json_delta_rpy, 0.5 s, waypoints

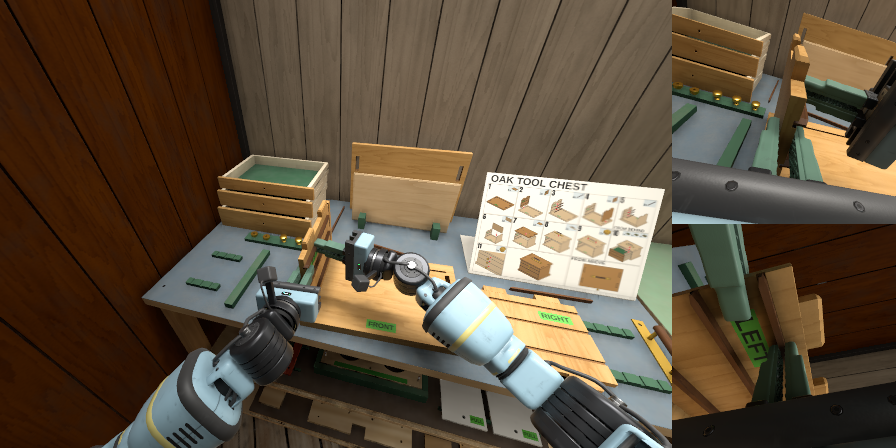R 598 56 191, 41 91 -2, 1 2 100, 5. L 544 85 165, 97 -17 -18, -17 -98 4, 12. Base. Head 2 36. Camera 137 3 589, 81 3 -59, 4 -100 0

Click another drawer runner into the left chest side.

{"right": {"position": {"x": 0.1, "y": -2.9, "z": 0.0}, "rotation": {"roll": 0.1, "pitch": 0.1, "yaw": -0.1}, "grip": 0.21}, "left": {"position": {"x": -1.0, "y": -1.3, "z": -1.0}, "rotation": {"roll": 1.0, "pitch": 0.0, "yaw": -0.5}, "grip": 0.00}}
